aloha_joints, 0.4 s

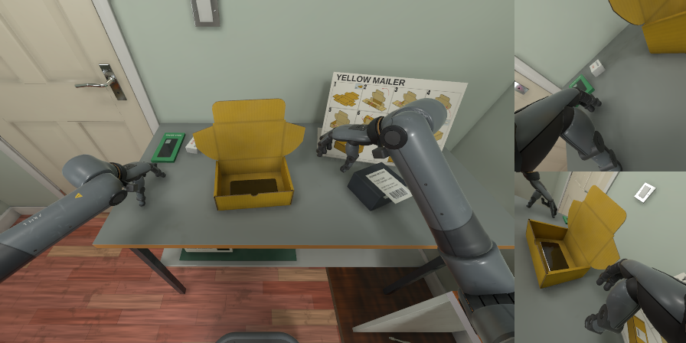R joints 18 41 -4 123 58 -84 -2, 554 -216 151, 7 7 -99, 77 63 10, 60, tips 17 9 124, 27 85 125, 6 85 125, -16 85 121. L joints 4 69 -20 113 47 -48 28, 559 354 17, 5 -1 -100, -98 17 -5, 96, tips 17 13 122, 29 -106 124, 6 -107 125, -13 -40 66. Torso joints 620. Base. Head 0 47. Camera 130 0 554, 68 0 -73, 0 -100 0
[0.071, 1.196, -0.348, 1.980, 0.814, -0.842, 0.481, 1.00, 0.017, 0.013, 0.122, 0.029, -0.106, 0.124, 0.006, -0.107, 0.125, -0.013, -0.040, 0.066, 0.319, 0.720, -0.068, 2.139, 1.011, -1.466, -0.040, 0.62, 0.017, 0.009, 0.124, 0.027, 0.085, 0.125, 0.006, 0.085, 0.125, -0.016, 0.085, 0.121, 0.620, 0.000, 0.000, 0.000, 0.000, 0.820]

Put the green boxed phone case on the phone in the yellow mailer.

[0.158, 1.260, -0.352, 1.949, 1.000, -0.791, 0.225, 1.00, 0.018, 0.013, 0.122, 0.029, -0.106, 0.124, 0.006, -0.106, 0.125, -0.013, -0.040, 0.066, 0.320, 0.720, -0.069, 2.138, 1.011, -1.466, -0.040, 0.63, 0.016, 0.008, 0.124, 0.027, 0.085, 0.125, 0.006, 0.085, 0.125, -0.016, 0.085, 0.121, 0.620, 0.000, 0.000, 0.000, -0.001, 0.820]
